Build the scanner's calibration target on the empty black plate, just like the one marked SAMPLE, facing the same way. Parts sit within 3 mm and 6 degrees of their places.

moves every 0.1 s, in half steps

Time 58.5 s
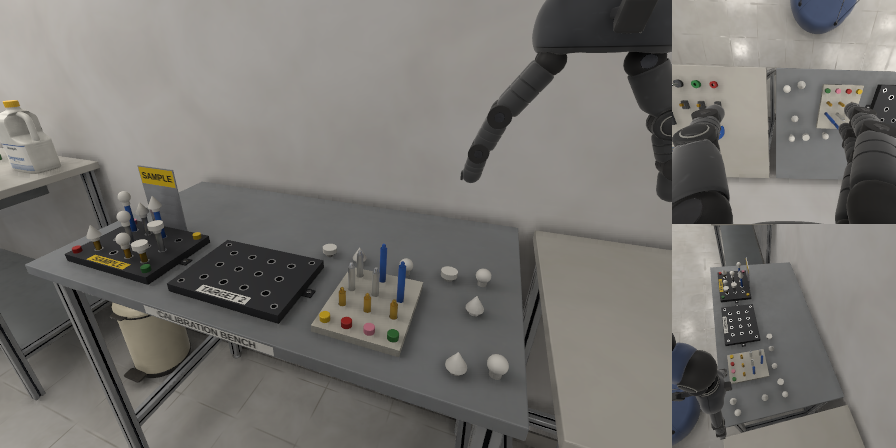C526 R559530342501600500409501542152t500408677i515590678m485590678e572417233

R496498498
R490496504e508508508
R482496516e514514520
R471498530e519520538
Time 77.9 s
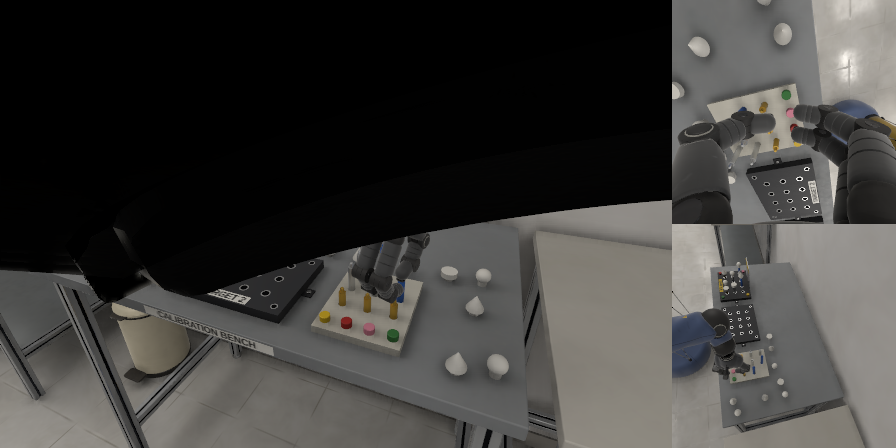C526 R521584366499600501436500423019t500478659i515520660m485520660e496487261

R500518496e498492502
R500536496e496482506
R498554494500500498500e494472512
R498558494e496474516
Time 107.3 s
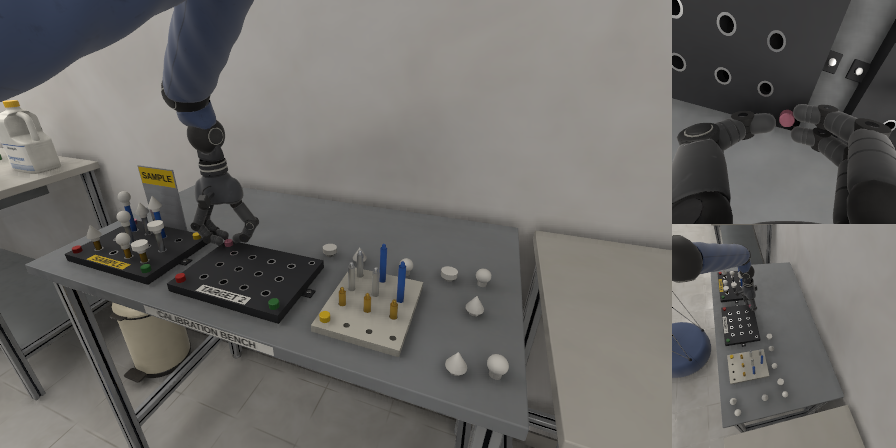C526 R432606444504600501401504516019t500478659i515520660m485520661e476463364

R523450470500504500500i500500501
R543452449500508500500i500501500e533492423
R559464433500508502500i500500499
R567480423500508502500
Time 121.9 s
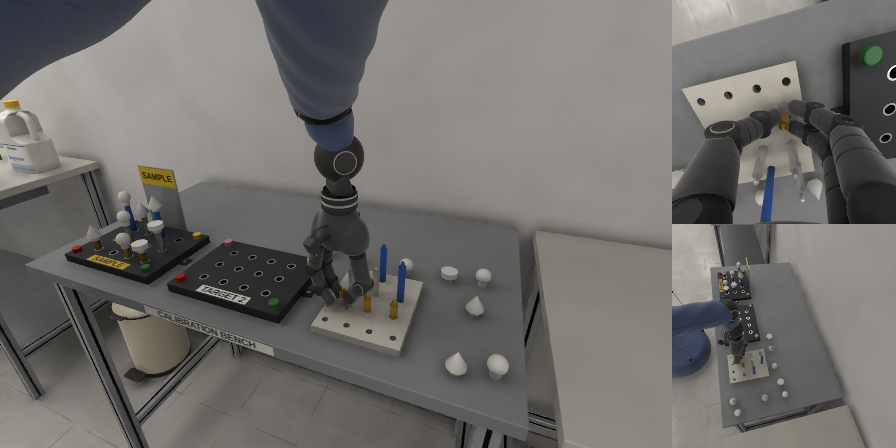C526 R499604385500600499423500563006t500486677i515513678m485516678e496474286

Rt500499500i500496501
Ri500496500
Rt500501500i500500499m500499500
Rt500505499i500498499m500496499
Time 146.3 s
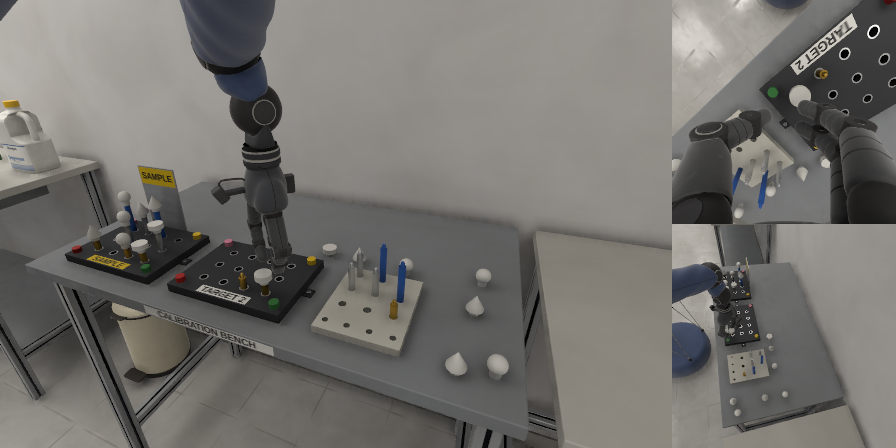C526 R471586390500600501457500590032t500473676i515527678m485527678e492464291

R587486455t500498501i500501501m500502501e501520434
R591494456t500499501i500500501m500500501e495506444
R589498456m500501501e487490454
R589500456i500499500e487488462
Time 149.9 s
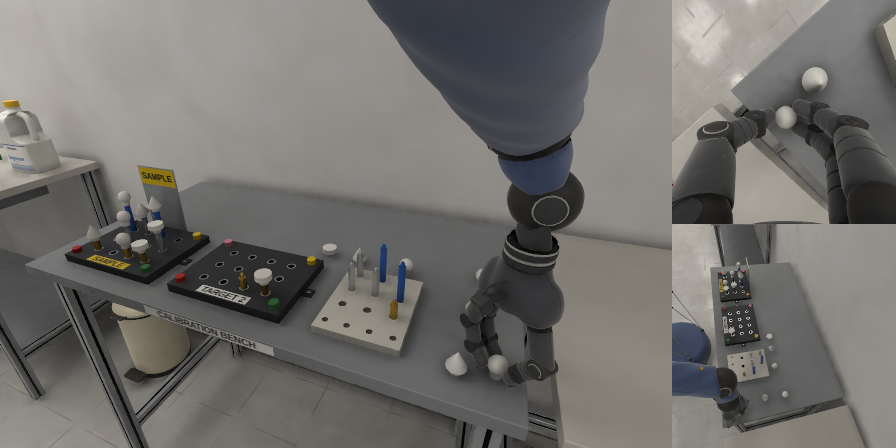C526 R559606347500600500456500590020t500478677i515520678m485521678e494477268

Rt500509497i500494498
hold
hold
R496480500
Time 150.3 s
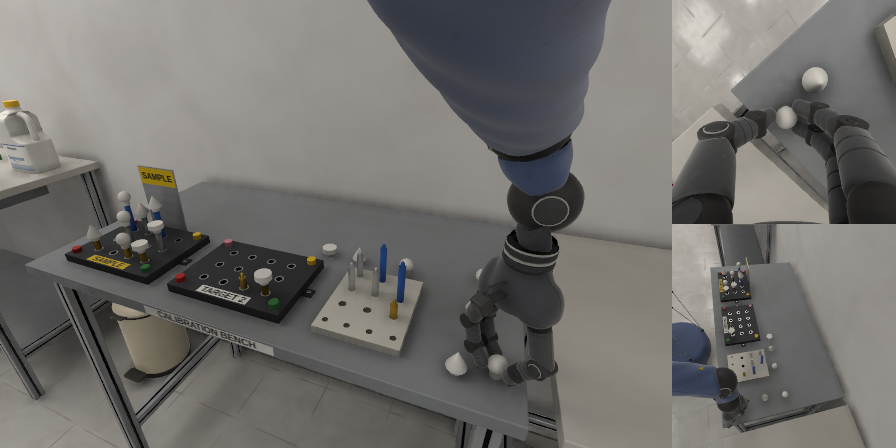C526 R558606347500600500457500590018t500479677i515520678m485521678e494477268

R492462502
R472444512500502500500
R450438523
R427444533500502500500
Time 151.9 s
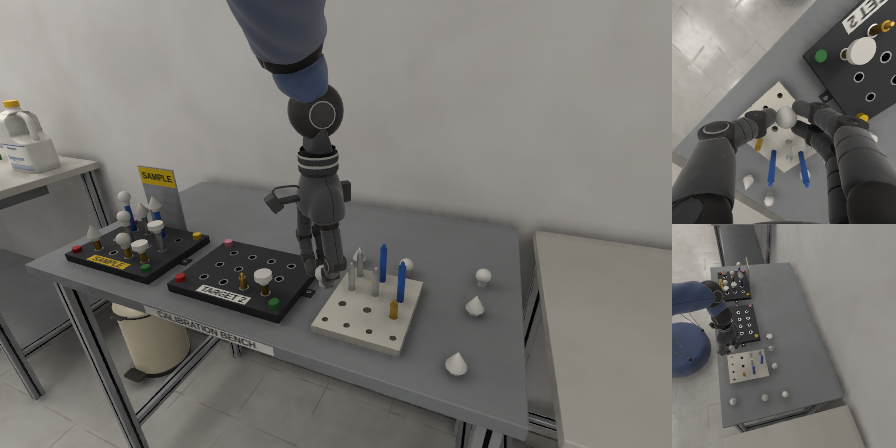C526 R490585380501600500462500592018t500479677i515520678m485521678e488460277

R403486544502502502500
R403488544502502502500
R403490544
R403494544502502504500
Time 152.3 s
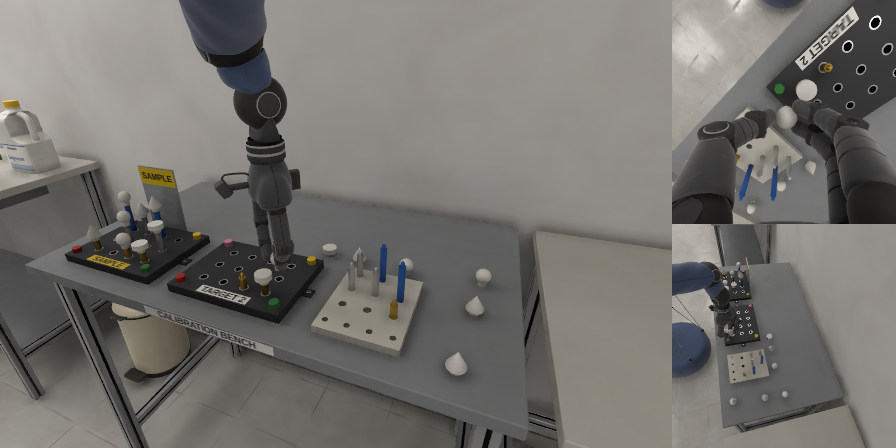C526 R469583390501600501463500593018t500479677i515520678m485521678e486453290

R405498544
R413508541502502502500
R425516535
R452522523502502502500
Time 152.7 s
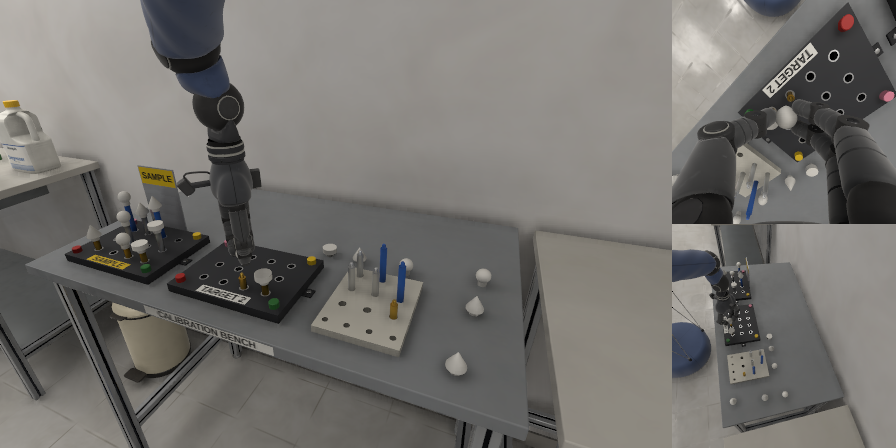C526 R452586399501600501464500593018t500479677i515520678m485521678e483447306

R476522510
R490518502
R496510500
R496502500500500502500
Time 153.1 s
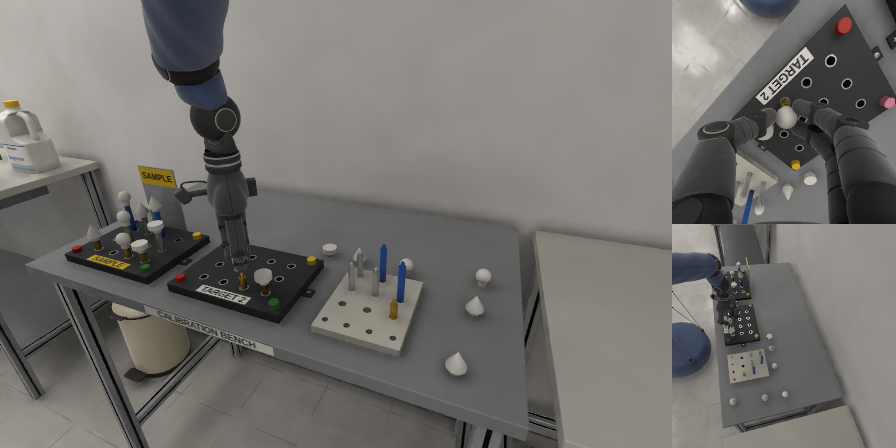C526 R451590399500600501465499594018t500479677i515520678m485521678e484449310

hold
hold
hold
R498498500
R498502500500500498500
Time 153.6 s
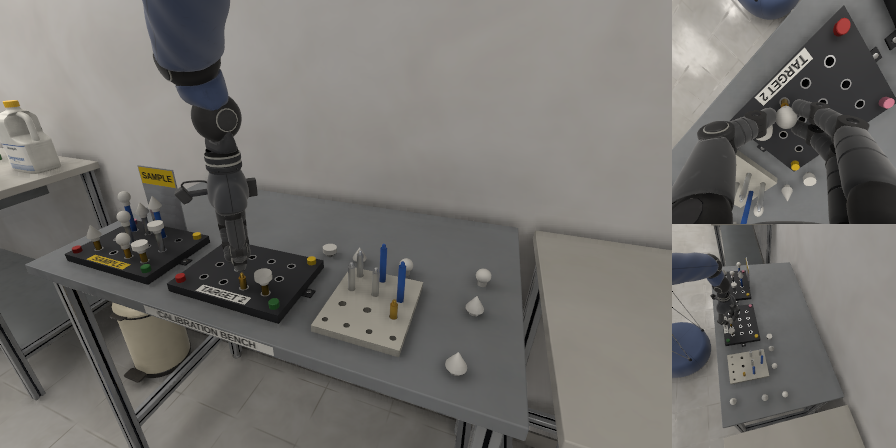C526 R451591400499600501465499594018t500479677i515520678m485521678e484449310

R496506500498500496500
R496508500
R496506500
R498506498
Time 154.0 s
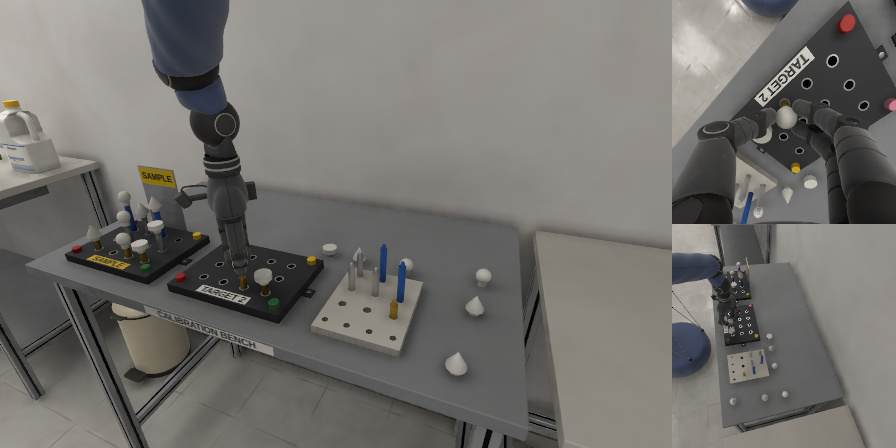C526 R450593400501600500465500594018t500479677i515520678m485521678e483449313

R498506498
R498504498
R496504498
R496504498
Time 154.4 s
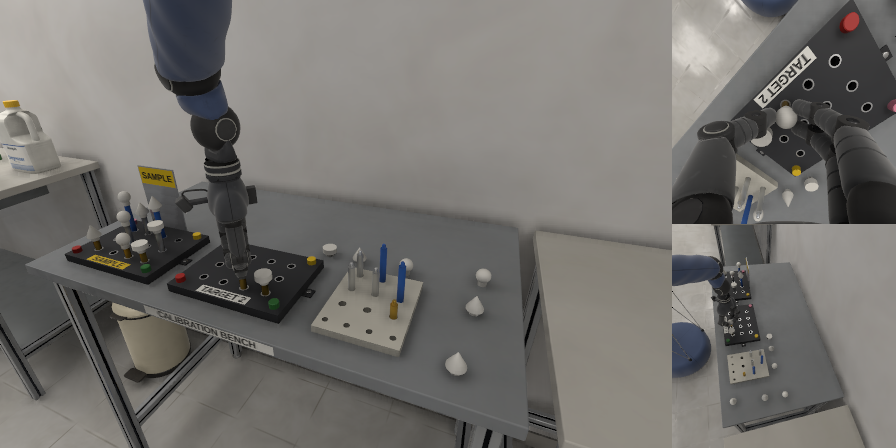C526 R450594400501600500465500594018t500479677i515520678m485521678e484450314

R498504500
R498502500
hold
hold
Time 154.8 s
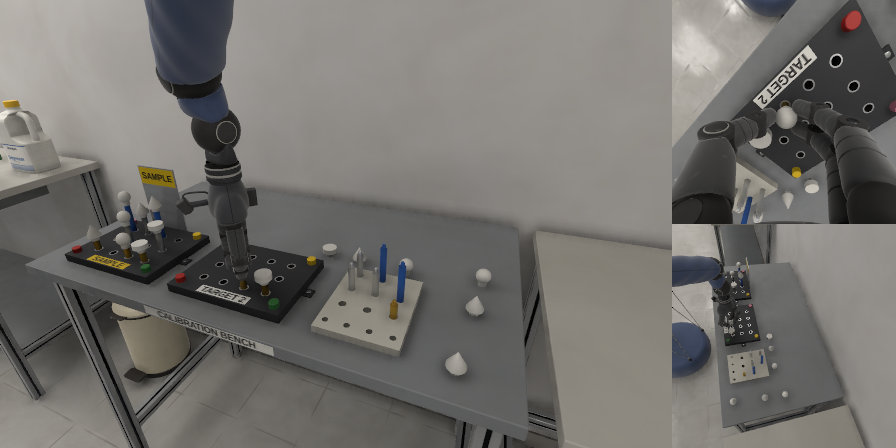C526 R450595400501600500465500594018t500479677i515520678m485521678e484450314

Rt500507497i500495498
Rt500503499i500498499m500497499
Rt500499500i500501500m500501500
Rt500498500i500502500m500502500
Rt500497500i500503500m500503500
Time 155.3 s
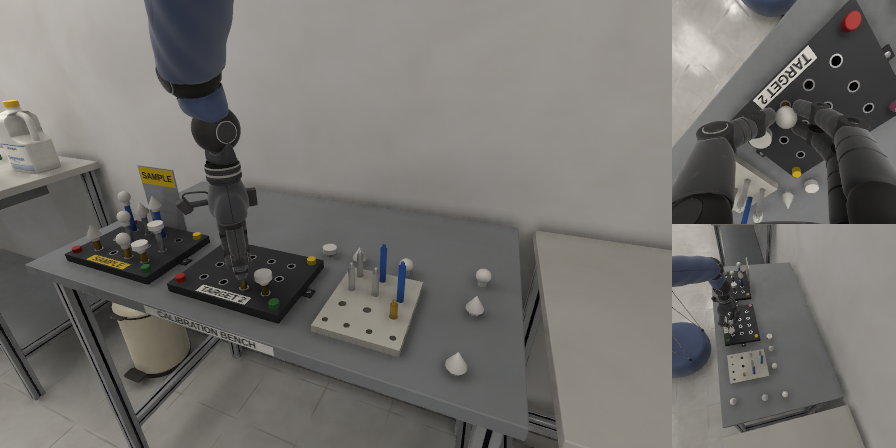C526 R450595400501600500465500594021t500478677i515521678m485522678e484450314

Rt500496500i500504500m500504500
Rt500495500i500505500m500505500
Rm500503500
hold
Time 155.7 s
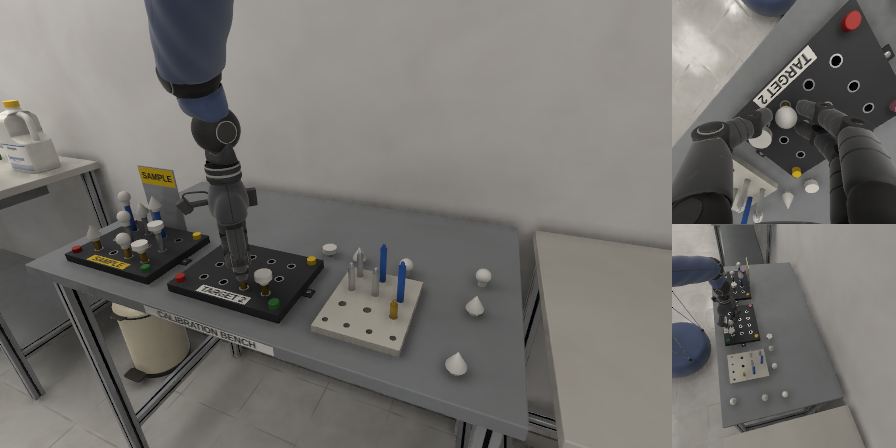C526 R450595400501600500465500594032t500472677i515526678m485527678e484450314

hold
hold
R498484500
R498468500t500502500i500499500m500498500
R512448498500496500500t500505500i500495500m500495500
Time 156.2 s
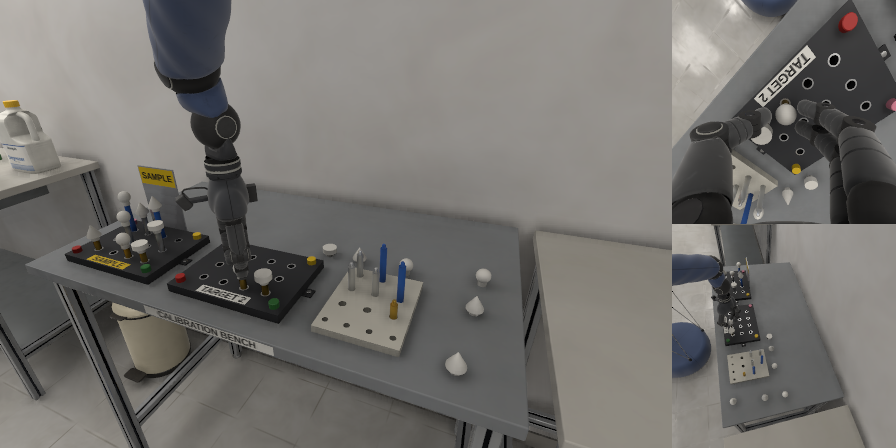C526 R451592400501600500465500594032t500472677i515526678m485527678e483449312

R534436497500490500500t500505500m500495500
R564444495500486500500t500505500i500495500m500495500
R590466496498484500500t500502499i500499499m500498499
R604482498498482500500t500501500i500499500m500499500
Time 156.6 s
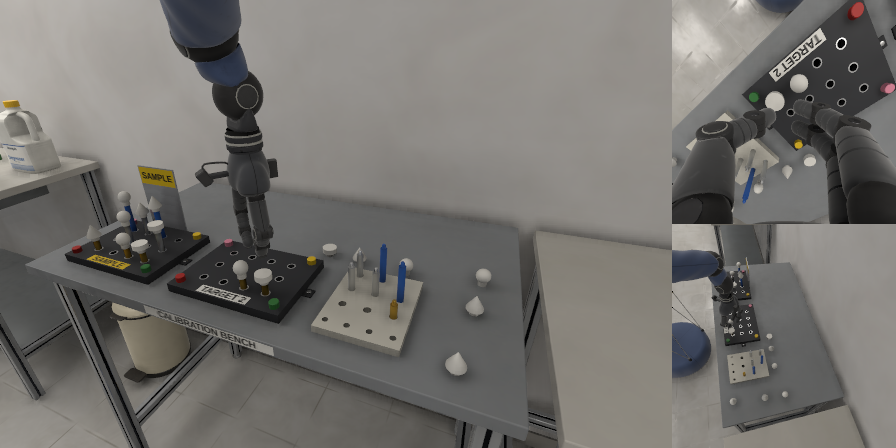C526 R464581399500600500456500590021t500478677i515521678m485521678e483447302

R606490498500482498500t500502500i500499500m500498500
R606496496500482498500t500505498i500497499m500496499
R604502494500482498500t500501500i500500501m500499500
R600510494500482498500i500499500
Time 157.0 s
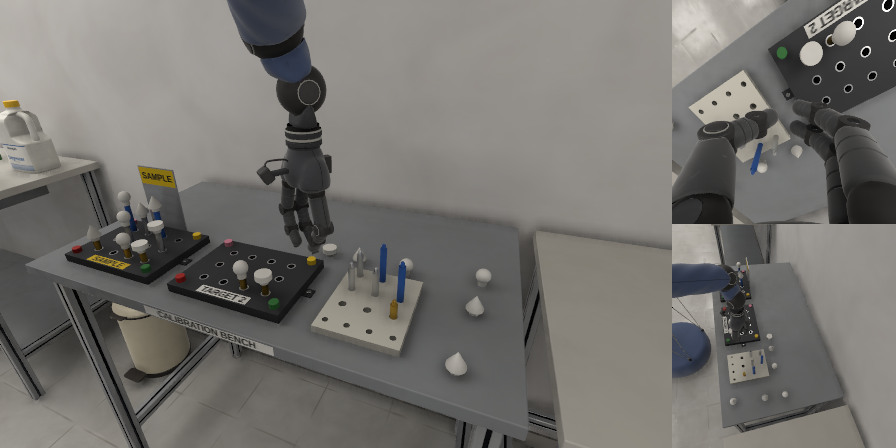C526 R488581398499600500444499583016t500481675i515520677m485518677e484450297

R590516494500484498500t500498501i500500501
R566522497500486496500
R540524499500490496500
R516520498
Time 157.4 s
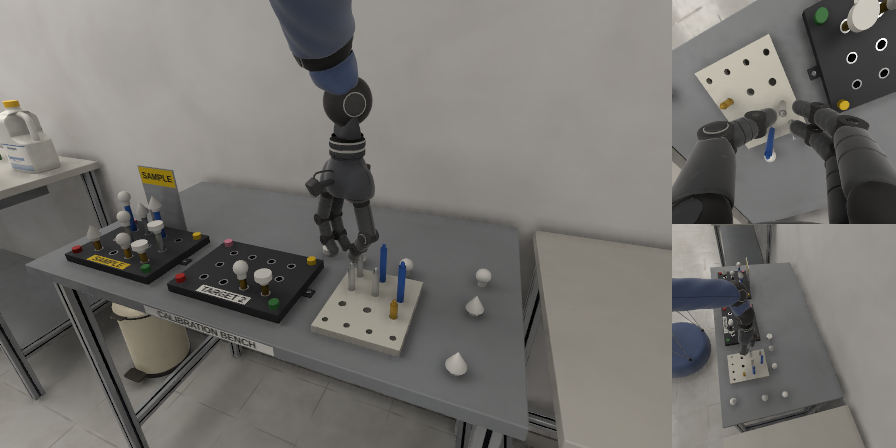C526 R504586397499600500435499576018t500479676i515520678m485519678e486453298

R504512498
R498504498
hold
hold
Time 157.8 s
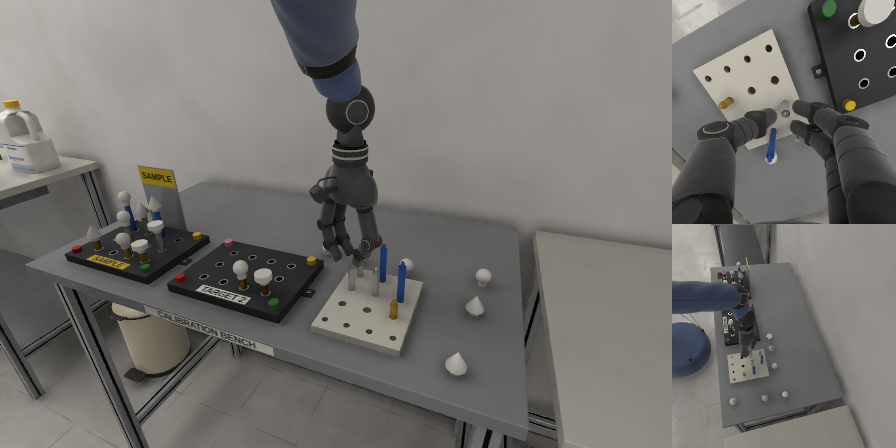C526 R504588397500600500435500576018t500479676i515520678m485519678e487454298

R496514500
R496532500
R496538500
R496532500t500504500i500495500m500496500
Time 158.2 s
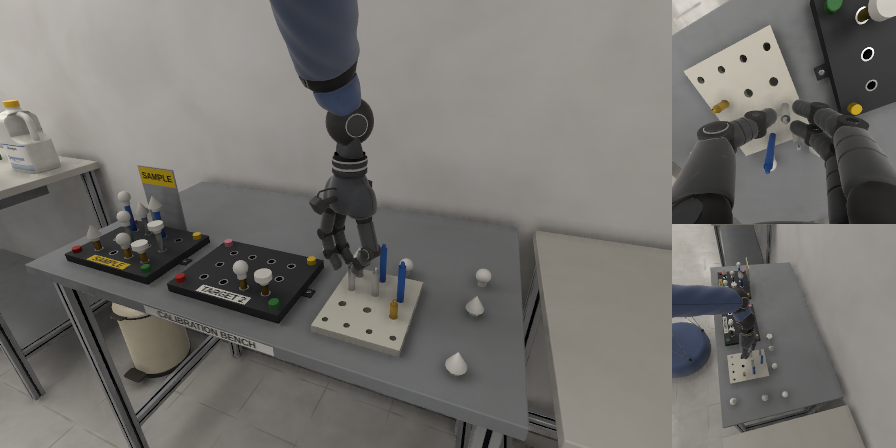C526 R504594397500600500435500576018t500479676i515520678m485519678e489457300

R496520498i500494500m500495500
R498508498t500504500i500494500
Rt500504500i500494499m500495500
R496498498t500504500i500494499m500495500
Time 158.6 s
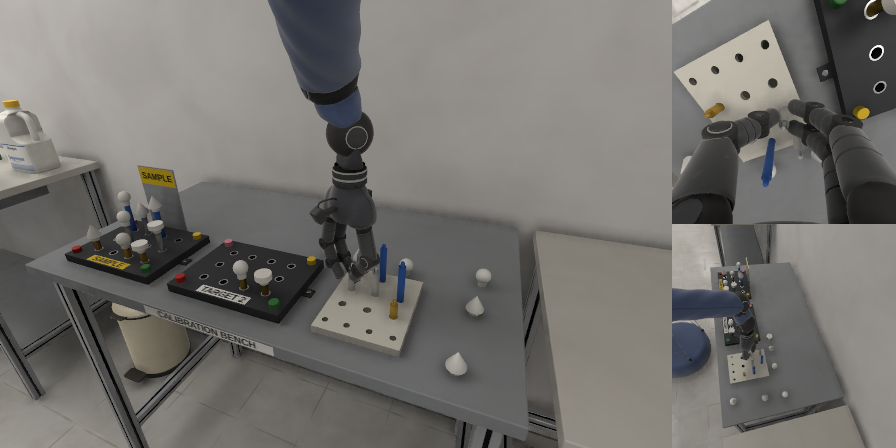C526 R504597397500600500435500576008t500484676i515513678m485515678e490458301

Rt500499500i500495500m500501500
Rt500499500i500496500m500501499
Rt500503499i500500499m500497499
Rt500507498i500499499m500494499
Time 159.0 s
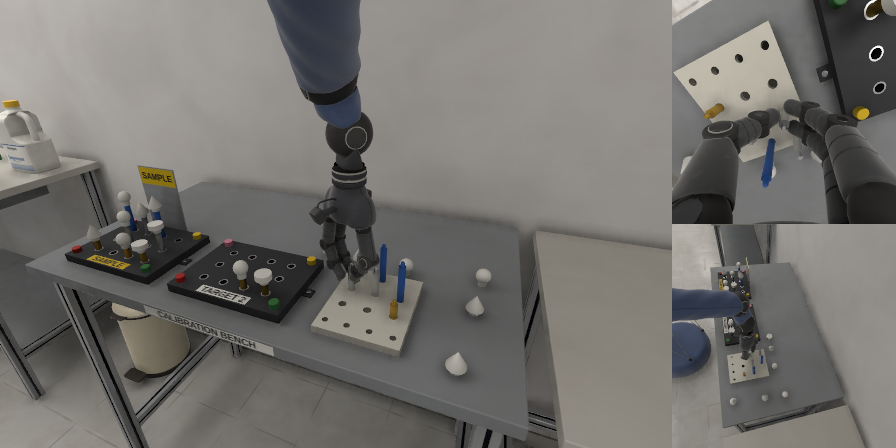C526 R504597397500600500435500576005t500484677i515508678m485515678e490458301

Rt500509497i500497498m500492498
Rm500491497
R498494500
R498480500
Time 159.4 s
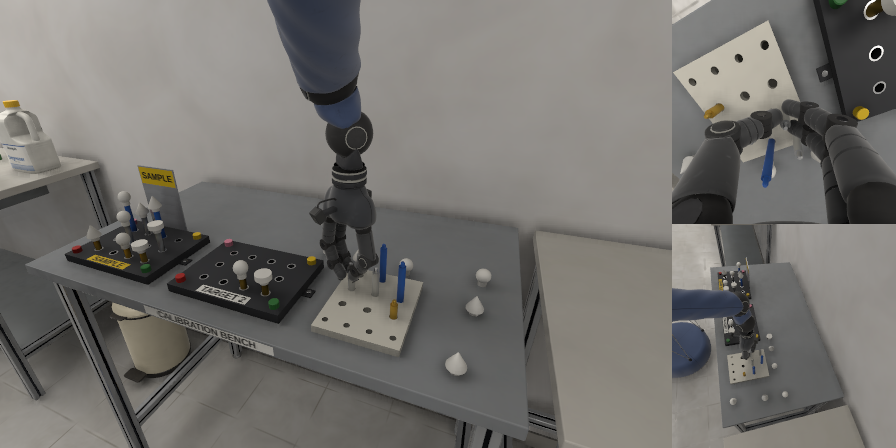C526 R504597397500600500435500576001t500487676i515506676m485515679e490458301

R494462500
R476442502
R456434507502498500500
R428448515502498502500
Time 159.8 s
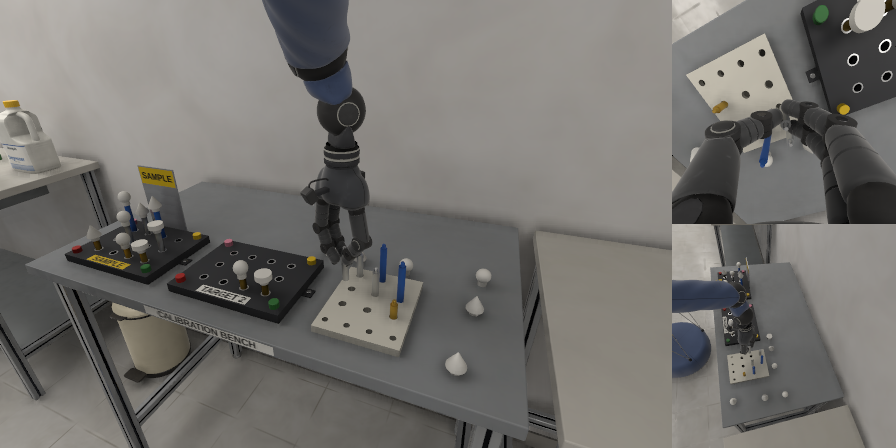C526 R499587398500600501435499576001t500487676i515506676m485515679e486453298

R406468518502500502500
R396486520504500502500
R396498520504500504500
R406510518
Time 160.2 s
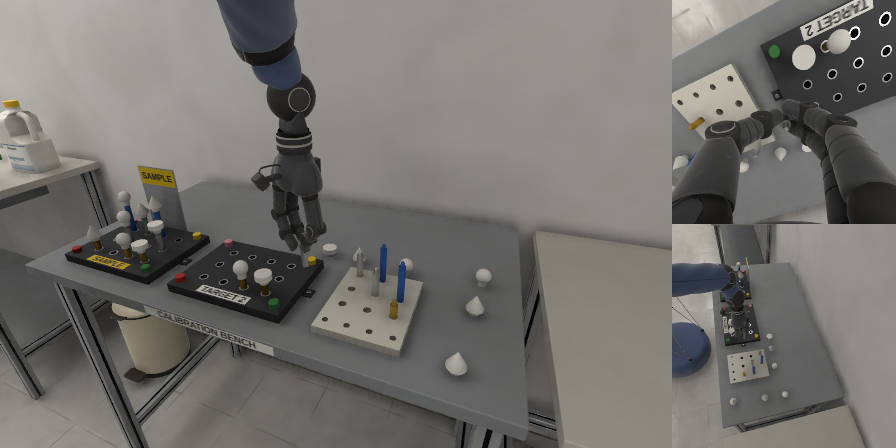C526 R478583403499600503435497576001t500487676i515506676m485515679e484450300

R420522515504500504500
R446528509t500505498m500490496
R474528504
R490520500
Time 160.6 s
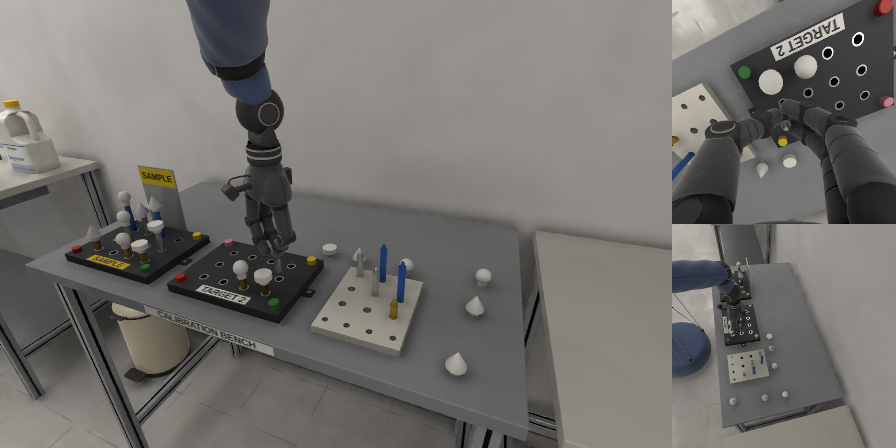C526 R467589405498600505435495576001t500487676i515506676m485515679e485451306

R496510500
hold
hold
hold
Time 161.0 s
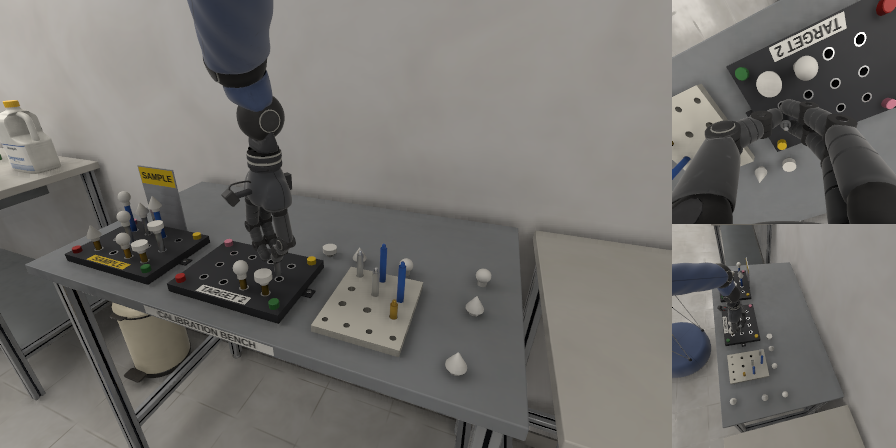C526 R466591405497600505435494576001t500487676i515506676m485514679e486452306

R498500500
R500506502498500500500
R500508502496500500500
R498506500
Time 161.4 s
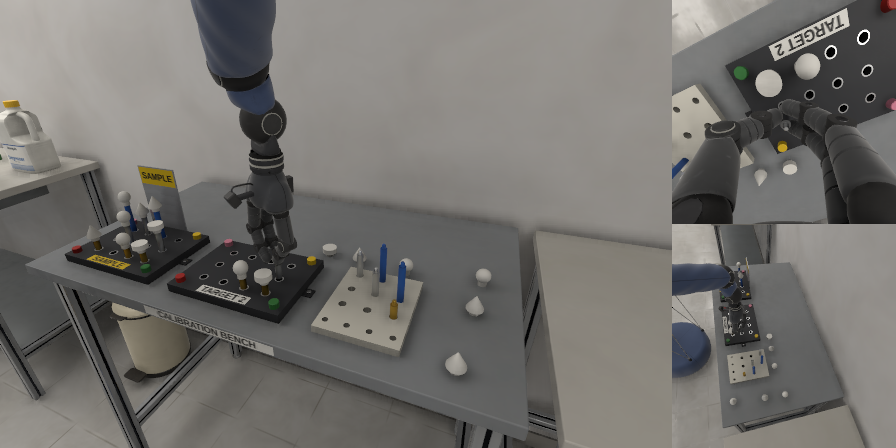C526 R467593406497600503435496576001t500487676i515506676m485514679e486452308

R496504498
R496504498
R498506500
R498506500
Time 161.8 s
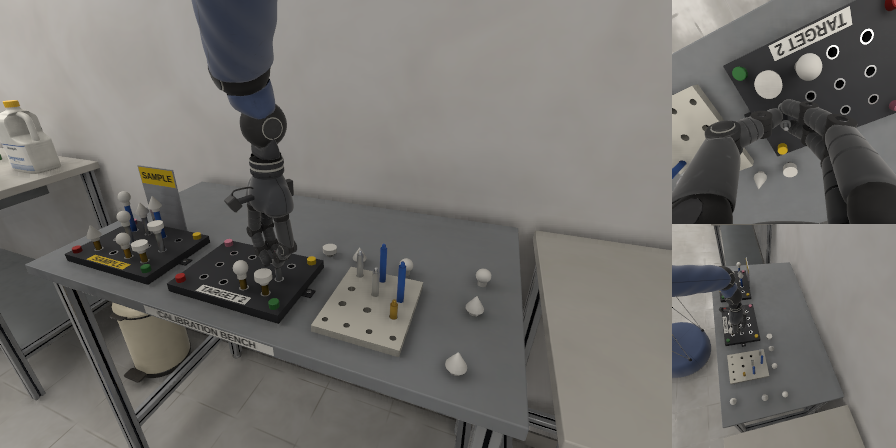C526 R467595406497600503435496576001t500487676i515506676m485514679e486453309

R498506498
R496506498
R496506498
R498504500
